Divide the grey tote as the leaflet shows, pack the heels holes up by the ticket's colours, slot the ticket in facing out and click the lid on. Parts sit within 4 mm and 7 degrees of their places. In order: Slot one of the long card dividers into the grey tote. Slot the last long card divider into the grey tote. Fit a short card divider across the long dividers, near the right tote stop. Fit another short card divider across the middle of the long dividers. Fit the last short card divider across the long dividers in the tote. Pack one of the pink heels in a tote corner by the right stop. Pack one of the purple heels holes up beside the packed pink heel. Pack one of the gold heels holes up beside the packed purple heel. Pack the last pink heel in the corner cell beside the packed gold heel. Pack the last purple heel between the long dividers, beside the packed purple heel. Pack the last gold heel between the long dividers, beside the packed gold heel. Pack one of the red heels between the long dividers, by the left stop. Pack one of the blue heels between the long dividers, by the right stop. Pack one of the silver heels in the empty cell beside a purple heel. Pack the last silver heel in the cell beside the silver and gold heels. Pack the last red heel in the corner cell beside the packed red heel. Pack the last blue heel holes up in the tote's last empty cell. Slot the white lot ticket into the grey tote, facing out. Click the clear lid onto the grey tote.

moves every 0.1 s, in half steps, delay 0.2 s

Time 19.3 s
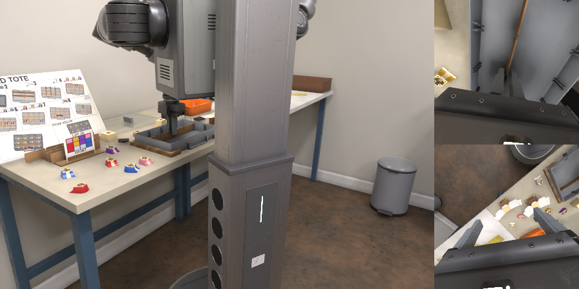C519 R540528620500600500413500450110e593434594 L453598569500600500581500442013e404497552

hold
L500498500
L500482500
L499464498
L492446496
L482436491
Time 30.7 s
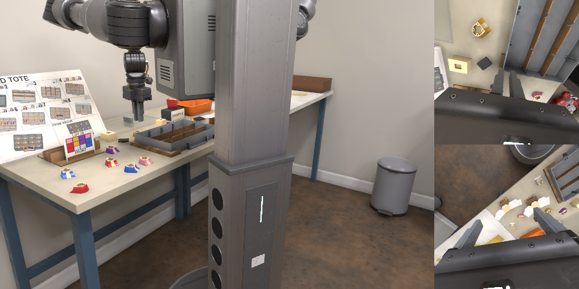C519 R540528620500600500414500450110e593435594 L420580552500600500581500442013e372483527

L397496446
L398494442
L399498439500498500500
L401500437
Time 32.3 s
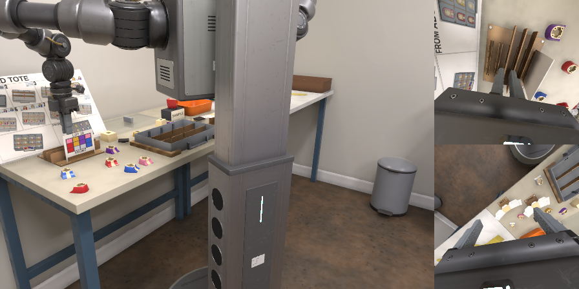C519 R540528620500600500413500450110e593435594 L367584523500600500582500442013e348487472

L499552498
L499548498
L500532500
L500516500
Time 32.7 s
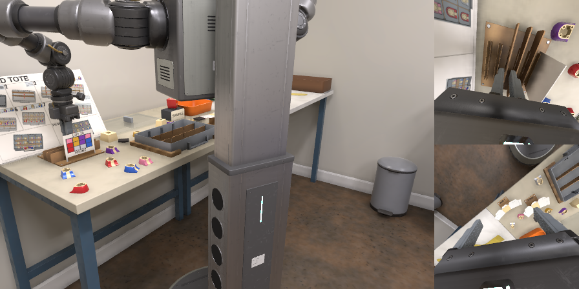C519 R540528620500600500413500450110e593435594 L366592523500600500582500442013e348491474

L500506500
hold
hold
L500500500500502500487
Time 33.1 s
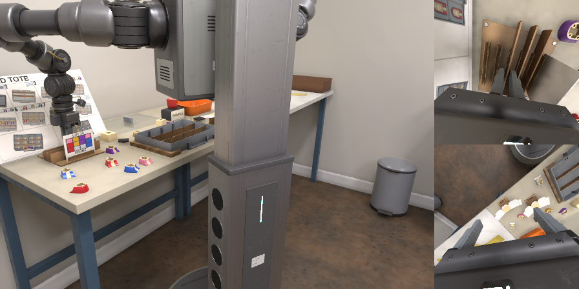C519 R540528620500600500413500450110e593435594 L366597523500600500582500442013e348494475

hold
hold
hold
L502488499
L500470500
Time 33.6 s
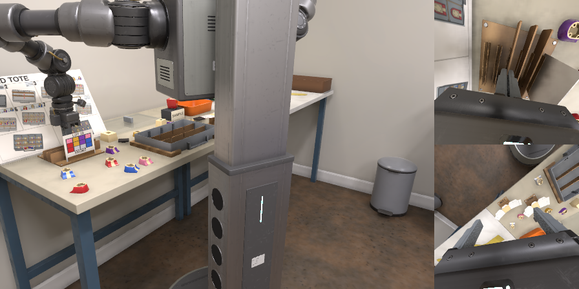C519 R540528620500600500413500450110e593435594 L366597523500600500581500442002e348494475

L500446500e501468491
L503430501500498500500e500456487
L512428517500492500500
L526442544500482500500
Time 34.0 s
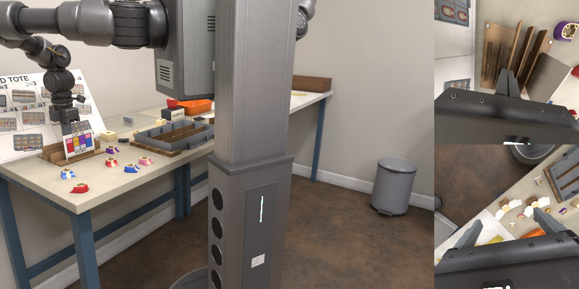C519 R540528620500600500413500450110e593435594 L366592523500600500581500442001e348491474

L538462570498474501500
L547476584498470501500
L551486591500466500500
L554490592500464500500
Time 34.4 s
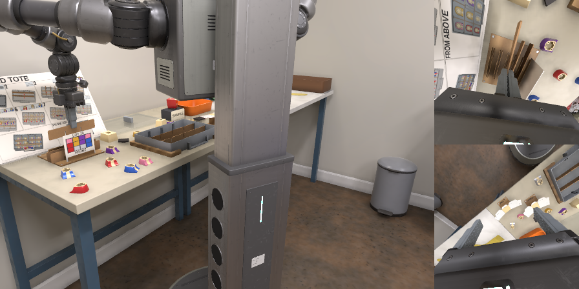C519 R540528619500600500413500450110e593434594 L372579532500600500588500453001e350483485

L556492594500464500500e536492604
L559496595500464500500e543496604
L563498594502462499500e547498596
L567498588502462499500
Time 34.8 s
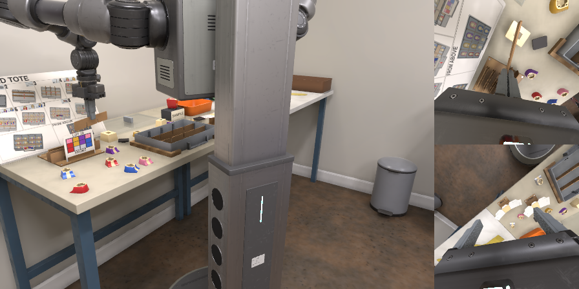C519 R540528620500600500413500450110e593435594 L383577551500600499597500476001e358482506

L573498580500460500500
L578496570500460500500
L584498560500460500500e559498576
L587498552501462502500e564488572
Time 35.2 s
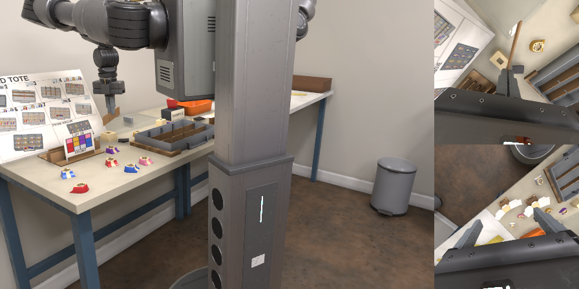C519 R540528620500600500413500450110e593435593 L395577566500600499600500500001e366483520

L593496542501460502500e562492565
L601496534502460499500e560504557
L604498524502460499500e565496555
L607498515500462500500e571486553
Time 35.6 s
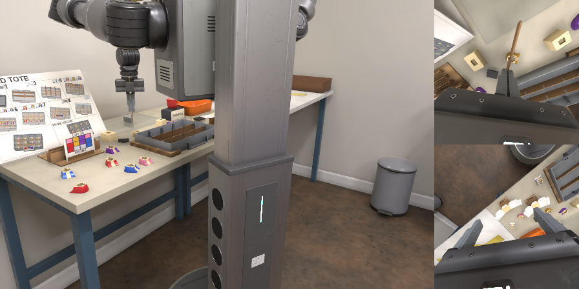C519 R540528620500600500413500450110e593435594 L416576577499600499595501531001e381483537

L611498507500462500500e572494551
L613500500500462500500e569508546
L615500498500462500500e579498545
L614502496500462500500e589494544
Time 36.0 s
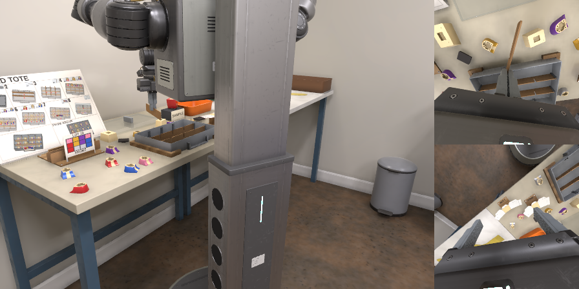C519 R540528620500600500413500450110e593435594 L438576580500600500584500555001e396482547

L610508495500462500500e585502538
L602514498501466497500
L581522498499474498500
L550526499500482500500
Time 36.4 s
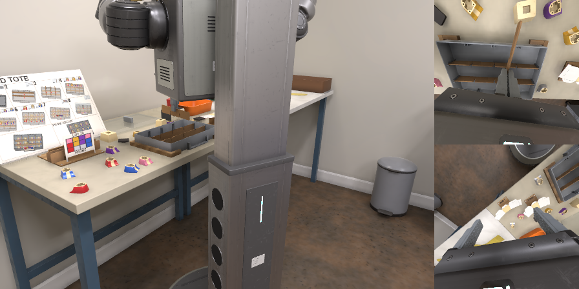C519 R540528620500600500413500450110e593435594 L457577579499600500569501572001e409481553

L523522499
hold
L502502499
hold
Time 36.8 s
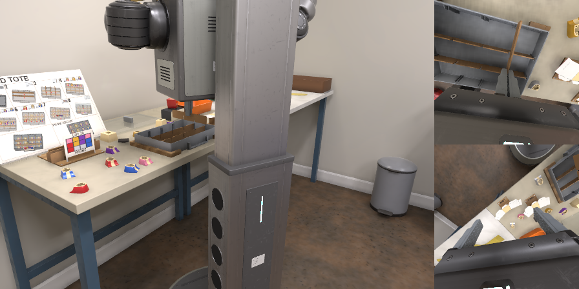C519 R540528620500600500413500450110e593435593 L469581579500600500558501581001e419487557

hold
L498518501
L498538501
L497558499
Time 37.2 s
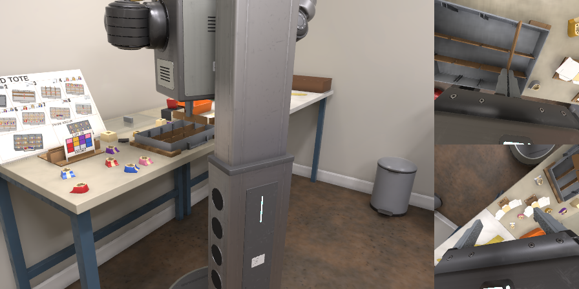C519 R540528620500600500413500450110e593435593 L470582579500600500559500581001e419488557

L499564498
L500558500
L500544500
L500524500
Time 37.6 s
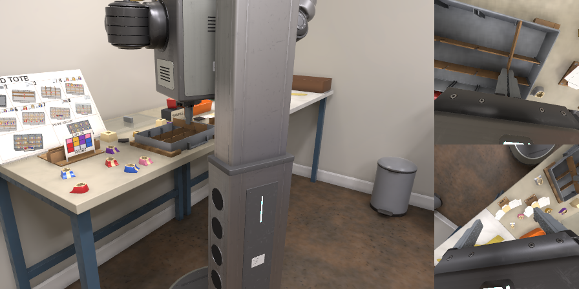C519 R540528620500600500413500450110e593435593 L469591579500600500559500581001e420494557

hold
hold
L500500500
hold
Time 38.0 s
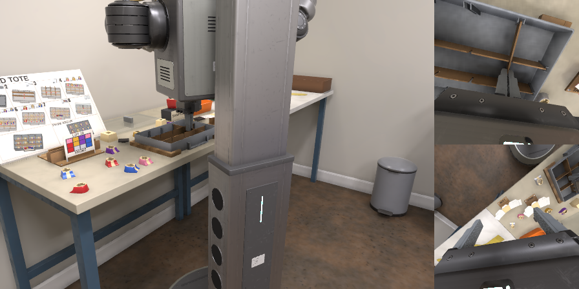C519 R540528620500600500413500450110e593435593 L469597579500600500559500581001e421499557

hold
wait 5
L500500500500500500512
hold
L500502500
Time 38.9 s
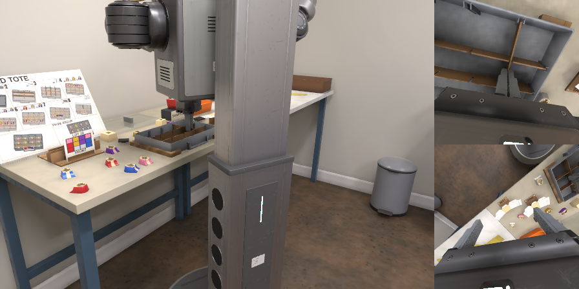C519 R540528620500600500413500450110e593435593 L469597579500600500559500581001e421499557

hold
hold
L500498500
L500494500
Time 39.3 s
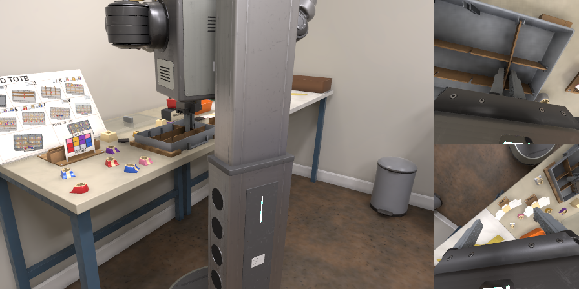C519 R540528620500600500413500450110e593435593 L469597579500600500559500581013e421499557

L500476500
L497456499
L486438496500504500500
L470434492500510500500
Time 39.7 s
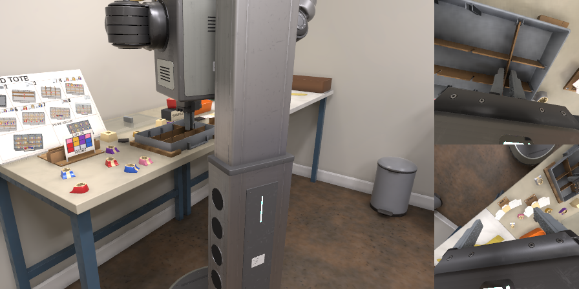C519 R540528620500600500413500450110e593435593 L469593579500600500559500581013e420496557

L442446489500520500500
L420464485500530500500
L402480482500536500500
L400488481500538500500
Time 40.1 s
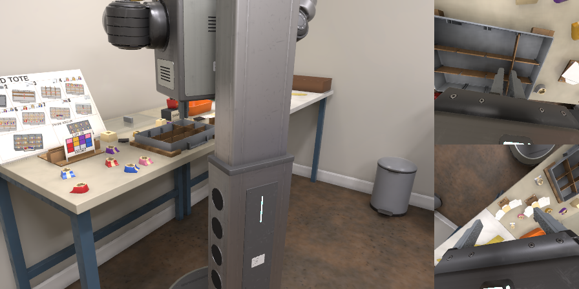C519 R540528620500600500413500450110e593435593 L459582577500600500568500573013e410487554

L395492480500538500500e419474454
L394496476498540501500e422476451
L396496474498540501500e425480448
L397496471500540500500e426486443
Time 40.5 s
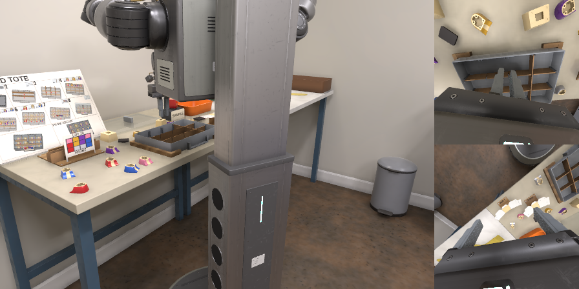C519 R540528620500600500413500450110e593435593 L441580574500600500583500555013e397483548

L401498466500540500500e429482438
L406498460500540500500
L410498453500540500500
L413494448500540500500
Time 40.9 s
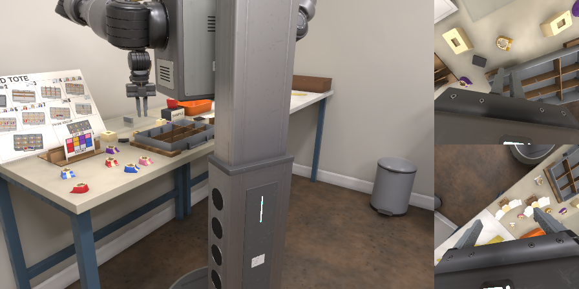C519 R540528620500600500413500450110e593435594 L421580568500600500595500530013e382479536

L416496440498540501500
L421498434498540501500
L426498429500540500500
L430498423500540500500e443508405
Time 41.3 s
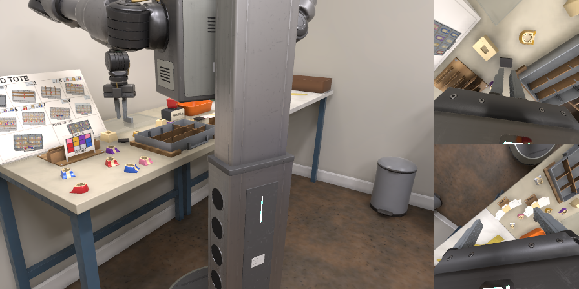C519 R540528620500600500413500450110e593435593 L401579555500600500600500499013e366477518

L432498416500540500500e447510397
L433498412500540500500e454512393
L435502413500540500500e458524385
L436504415501540502500e467526387
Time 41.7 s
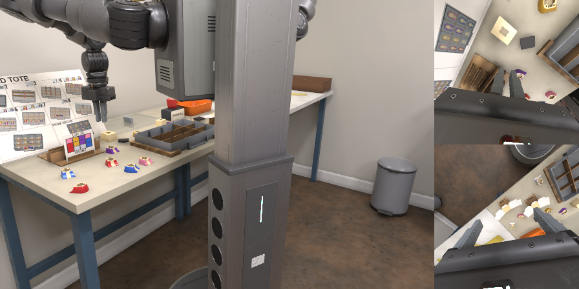C519 R540528620500600500414500450110e593435594 L387579539500600500596500471013e355478497

L439512418499538503500
L446516427498532501500
L464524451498522501500
L479526473500514500500
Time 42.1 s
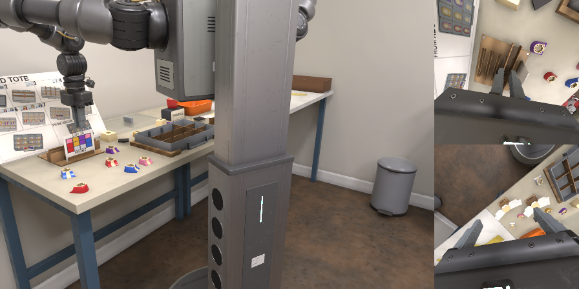C519 R540528620500600500413500450110e593435593 L376580525500600500586500449013e350482480

L493518490
hold
hold
hold
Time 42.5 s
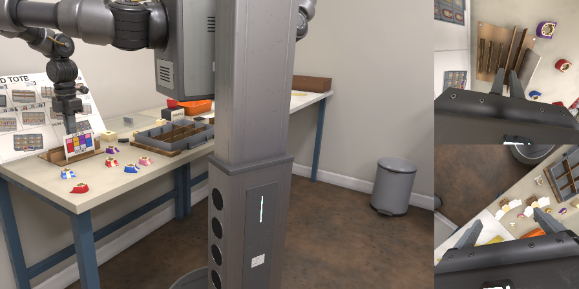C519 R540528620500600500413500450110e593435593 L372584520500600500582500442013e348486472

L499512498
L497528499e497528497
L497546499e499542504
Re500500500 L499554498e498538507
L499548498
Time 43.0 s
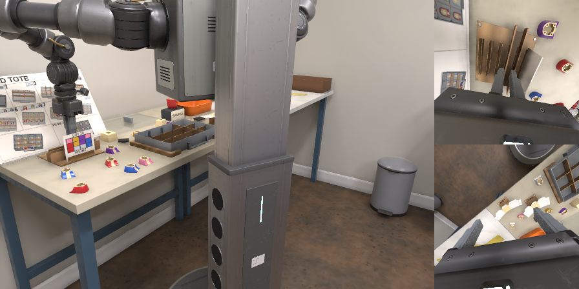C519 R540528620500600500413500450110e593435593 L371587519500600500582500442013e348488472

L500532500
L500518500
hold
L500500500
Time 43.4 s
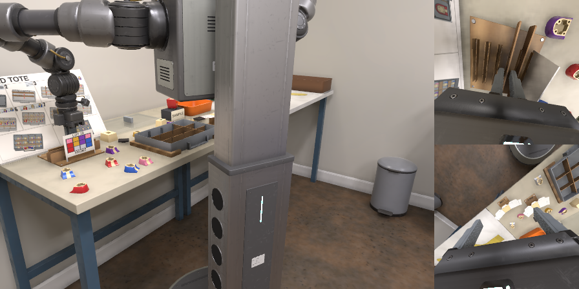C519 R540528620500600500414500450110e593435594 L371596519500600500582500442013e348494474

hold
hold
L500500500500500500487
hold
hold
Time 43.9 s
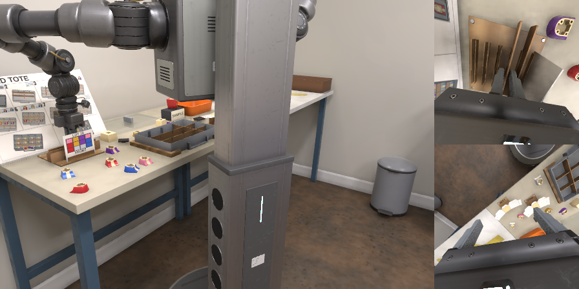C519 R540528620500600500413500450110e593435593 L371597519500600500582500442013e348495474

hold
L500488500
L500470500
L500446500
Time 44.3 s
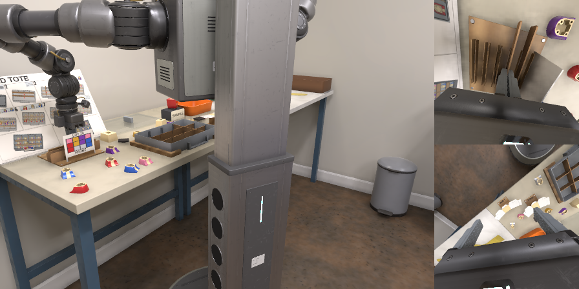C519 R540528620500600500413500450110e593435593 L371596519500600500582500442001e348494473

L502428499
L508418504500498500500
L516416510500492500500
L532424522498482501500e506452527
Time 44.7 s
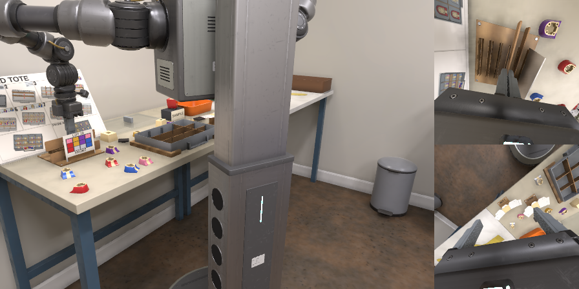C519 R540528620500600500413500450110e593435593 L371585519500600500582500442001e348490471

L551436536498472501500e508452554
L570452549498462501500e512458578
L583468558500454500500e520470597
L590484560500450500500e528476609
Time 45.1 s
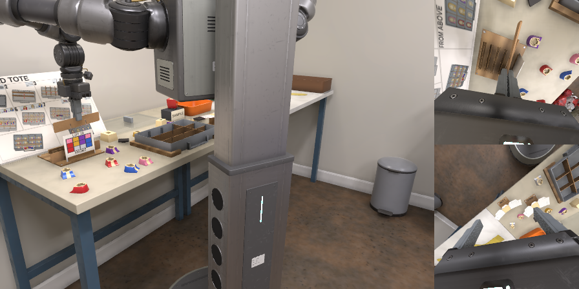C519 R540528620500600500413500450110e593435594 L381570526500600500591500458001e350479479

L595494563499448498500e536480617
L597500562499448498500
L599500561500448500500
L599500557500448500500
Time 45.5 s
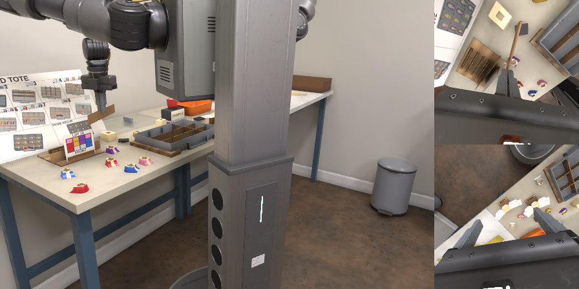C519 R540528620500600500413500450110e593435593 L400568538500600500600500492001e358475503

L601500555502446499500
L602500552502446499500
L603500548500446500500e580494595
L605500547500446500500
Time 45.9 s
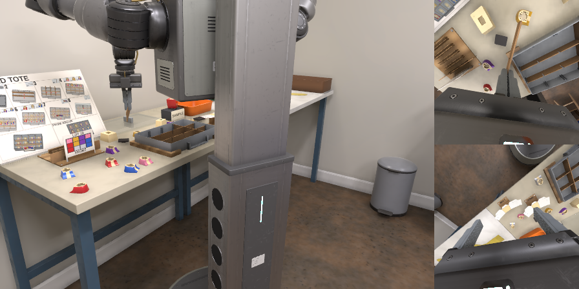C519 R540528620500600500413500450110e593435593 L418568548500600500597500524001e367475519

L609500546500446500500
L606506545502448499500
L605516541501448497500e597506568
L593532536501454497500e594508559
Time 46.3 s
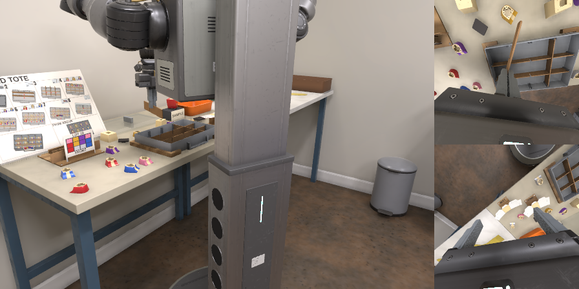C519 R540528620500600500413500450110e593435593 L442568558499600500579501561001e389475541

L577550531500462500500e581528550
L553558521500474500500e553546536
L526552511502486499500e525542519
L507534502
